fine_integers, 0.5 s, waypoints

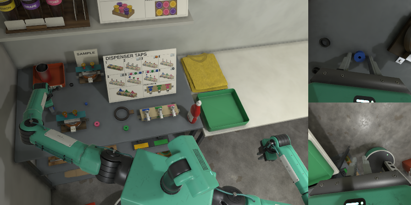R 452 -477 168, -1 0 -100, -95 -30 0, 17. L 423 811 21, 1 -1 -100, -71 -71 0, 48. Base. Camera -205 86 1453, 53 6 -85, 28 -96 10
45156,-47704,16785,25299,-18621,-100,1699,42331,81052,2066,28989,-12047,139,4809,0,0,0

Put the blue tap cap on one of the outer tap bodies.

45149,-47718,16783,25305,-18626,-92,1699,42263,81037,1881,28995,-12048,139,2809,-11,-10,-2
